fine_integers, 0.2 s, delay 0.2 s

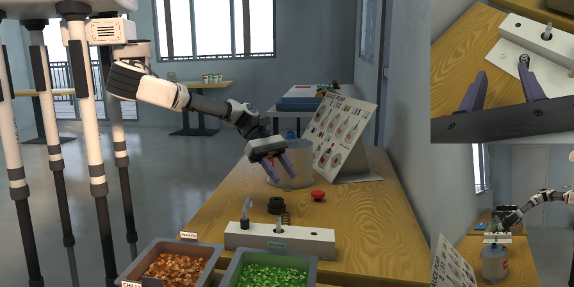R 691 -381 130, 39 -68 -62, -87 -49 -1, 46. Base. Camera 519 -1324 467, -1 97 -25, 100 0 -5
69099,-38109,13023,21473,-12656,10503,4577,0,0,0

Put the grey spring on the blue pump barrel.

67146,-42236,8699,19853,-14415,9544,4577,-8,-18,-1
